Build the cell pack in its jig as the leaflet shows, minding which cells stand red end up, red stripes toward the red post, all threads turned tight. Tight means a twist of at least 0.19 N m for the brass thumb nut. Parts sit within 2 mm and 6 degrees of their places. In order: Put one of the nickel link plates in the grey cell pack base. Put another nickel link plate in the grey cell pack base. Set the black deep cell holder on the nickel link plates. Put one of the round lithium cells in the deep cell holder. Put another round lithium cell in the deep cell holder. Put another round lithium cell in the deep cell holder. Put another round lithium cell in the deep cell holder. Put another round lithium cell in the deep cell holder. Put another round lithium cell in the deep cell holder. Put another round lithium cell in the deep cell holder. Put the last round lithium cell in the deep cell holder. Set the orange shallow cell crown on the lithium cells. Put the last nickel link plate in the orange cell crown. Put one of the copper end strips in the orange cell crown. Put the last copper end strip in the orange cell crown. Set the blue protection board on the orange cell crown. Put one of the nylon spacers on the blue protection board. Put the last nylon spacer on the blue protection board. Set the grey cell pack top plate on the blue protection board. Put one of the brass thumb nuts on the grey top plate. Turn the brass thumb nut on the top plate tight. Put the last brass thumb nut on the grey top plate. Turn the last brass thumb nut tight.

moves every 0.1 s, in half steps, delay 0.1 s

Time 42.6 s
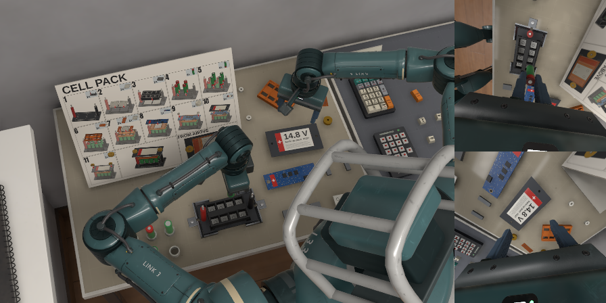C565 R549812424499600500408499538078e620737406 L507806371501600500474500597017e448756324

L498524499501500498500
L498542499
L498554499
L500554500
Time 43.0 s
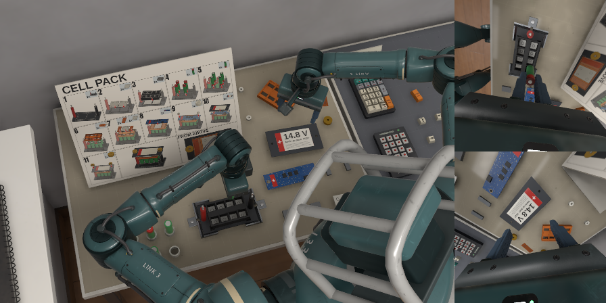C565 R549812424499600500408499538078e620737406 L507812371502600501474500597017e449760323

L500546500
L500538500
L500532500
L500524500
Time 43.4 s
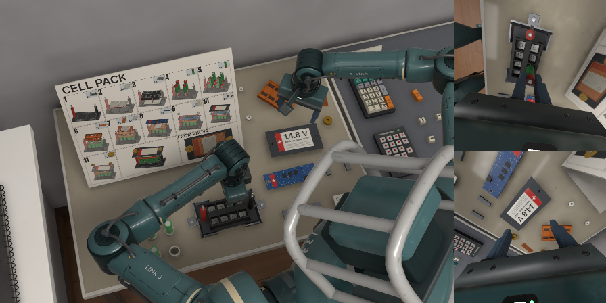C565 R549812424499600500408499538078e620737406 L507822371502600501474500597017e450764322

L500518500
L500510500
hold
hold
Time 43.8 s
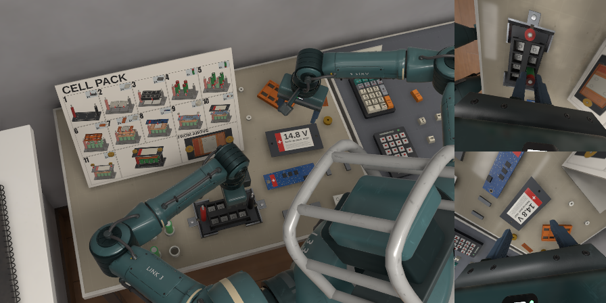C565 R549812424499600500408499538078e620737406 L507825371502600501474500597017e450765321

L500504500500500500510
L500504500500500500505
hold
hold
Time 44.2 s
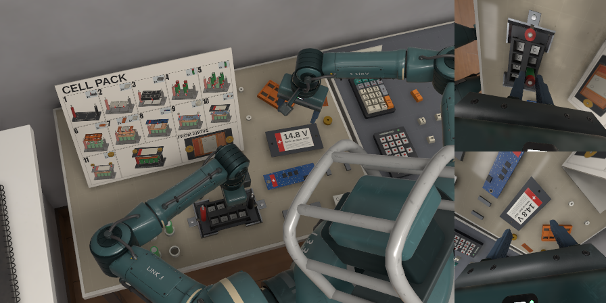C565 R549812424499600500408499538078e620737406 L507825371502600501474500597022e450765321

R500500500 L500498500
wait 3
R500500500500516500500 L500488500
R500500500500532500500 L500474500e496482505
R500500500500538500500 L497452500e491470505
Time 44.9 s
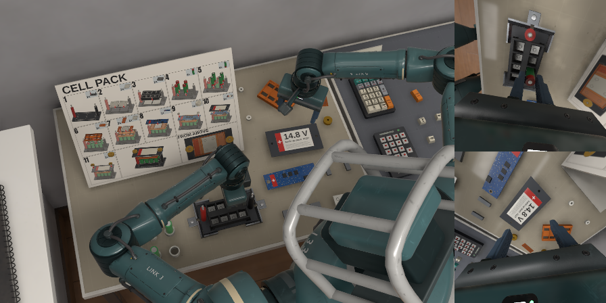C565 R549812424499600500411499546078e620737406 L507824371502600501474500597022e449763322

R500500500500538500500 L489434494500496500508
R500500500500538500500 L466430485500486500500
R500500500500536500500 L442442476500478500500
R498500499500536500500 L422474470500474500500
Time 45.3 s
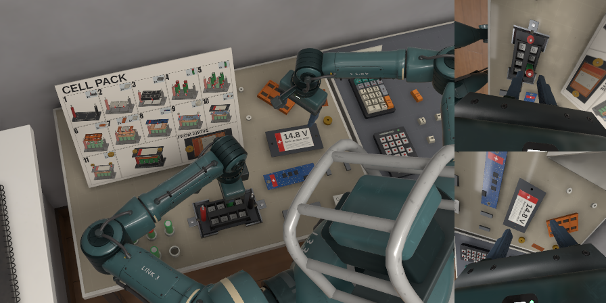C565 R549812424499600500428499569078e620737406 L502810369501600501468499595030e444756317

R500500500500536500500 L411504464499472502500
R500500500500536500500 L408522461497474500500
R500500500500538500500 L405526461498474499500
R500500500500538500500 L408528461500472500500
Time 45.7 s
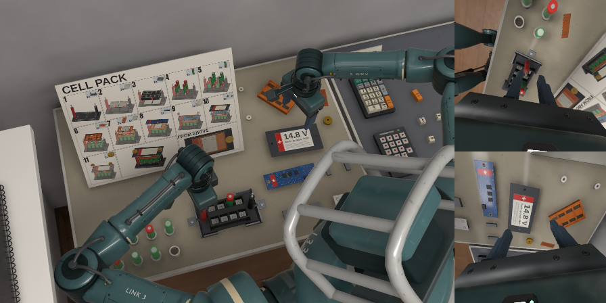C565 R549812424499600500449499586078e620738406 L483811361501600501449500586030e435755299

R500500500500536500500 L409526462499472502500
R500500500500536500500 L417524466499476502500
R499500502500536500500e500494500 L429522470500480500500
R500500500500536500500 L448516478500486500500
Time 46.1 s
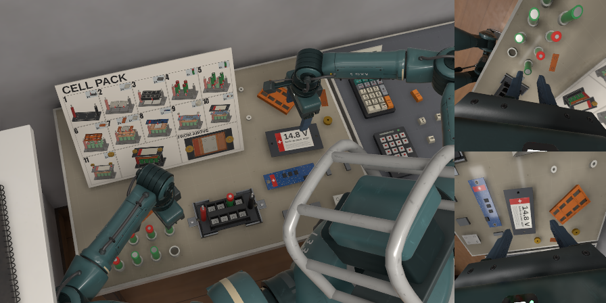C565 R549812424499600500475500597078e620737406 L464817354501600500434500575030e432754284

R500500500500538500500 L469508488500490500500
R500500500500538500500 L487504494
R500500500500534500500
R500500500500520500500
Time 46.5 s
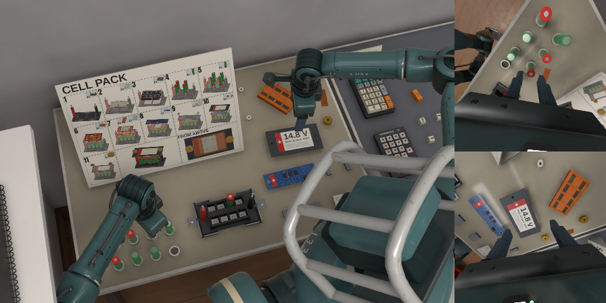C565 R549812424499600500503500600078e620737406 L458818351501600501429500571030e432753281

hold
hold
R500500500500500500500
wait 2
L499508502
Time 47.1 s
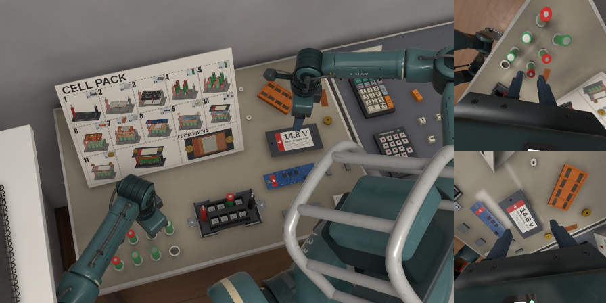C565 R549812424499600500509500600078e620737406 L458818351501600501429500571030e432753281

L497518503
L499530502e502504510
L500534503
L500528503
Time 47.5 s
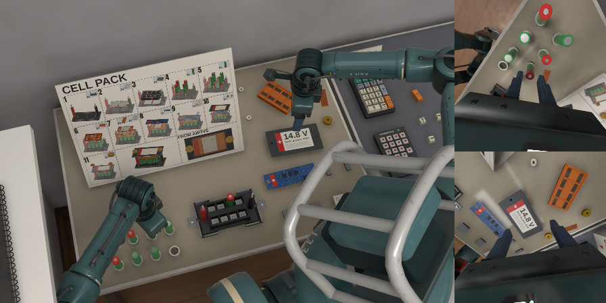C565 R549812424499600500509500600078e620737406 L458823352501600500429500571030e432754282

L500518500
L501508498
hold
L500500500
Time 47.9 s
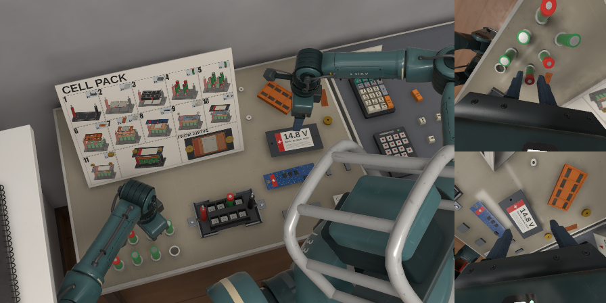C565 R549812424499600500509500600078e620737406 L458826352501600501429500571030e432755283

L498500499499500502480
hold
L500500500500500500500
hold
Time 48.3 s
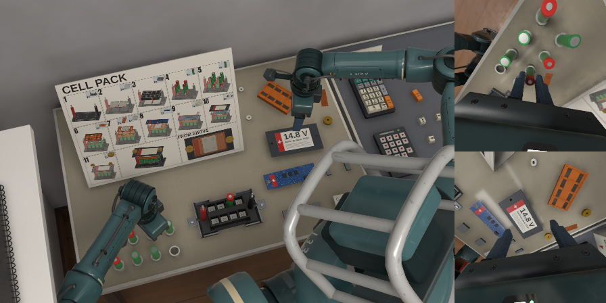C565 R549812424499600500508500600078e620737406 L458826352500600500429500571018e432755283

hold
hold
L500488500
L500474500
L503450500500502500500
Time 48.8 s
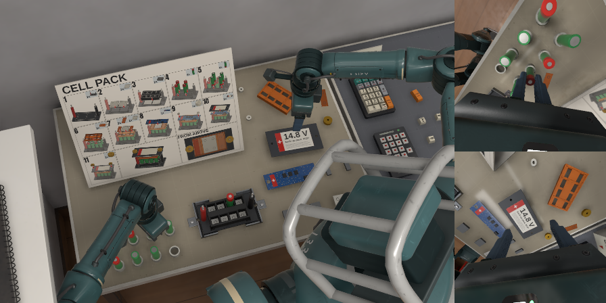C565 R549812424499600500508500600078e620737406 L458825352501600500429500571017e432754282

L510432500500504500500
L530422501500512500500
L548428498500520500500
L555452496500520500500
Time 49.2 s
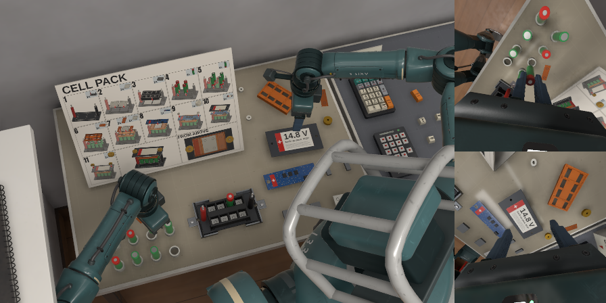C565 R549812424499600500509500600078e620737406 L462810352501600501434500575017e431750283

L552478496498516499500
L537494499498510499500
L524498502500506500500
L530500501500508500500
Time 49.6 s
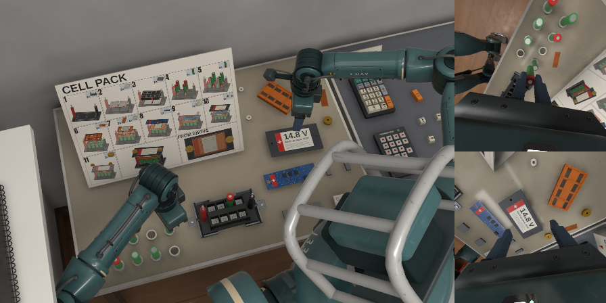C565 R549812424499600500509500600078e620737406 L472806351501600500442500582017e432751288

L547500502500512500500
L571502511500518500500e511508553
L589502521500522500500
L594500530500524500500
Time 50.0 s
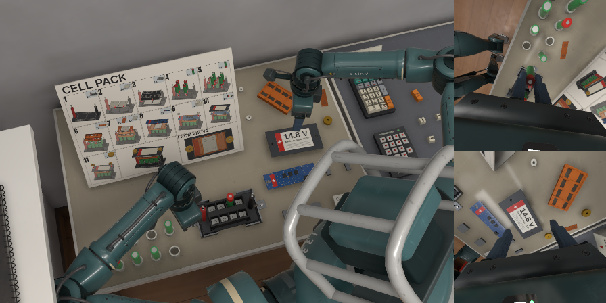C565 R549812424499600500508500600078e620737406 L484806353500600500451500587017e435753299

L595500536500526500500
L585500538501524498500
L573500534501520498500
L552500524500514500500
